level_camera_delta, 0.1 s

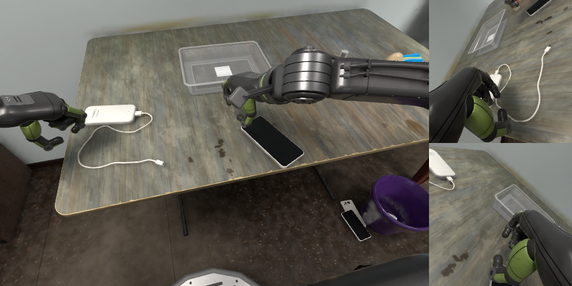R 46 385 390, -15 98 10, -45 -15 88, 19, tips 16 23 106, 17 71 107, 7 44 74, -10 40 66, -21 39 60. L -308 384 316, 8 99 13, -71 14 -69, 11, tips 17 -27 105, 18 -63 106, 6 -43 74, -10 -40 66, -22 -39 59. Camera 1195, 0 79 62, 100 0 0

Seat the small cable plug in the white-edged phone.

R552500484502485500501t500499500i500500500m500500500r500500500l500500500 L530502494497492501495t501493499i501505498m500500499r500500499l501500499
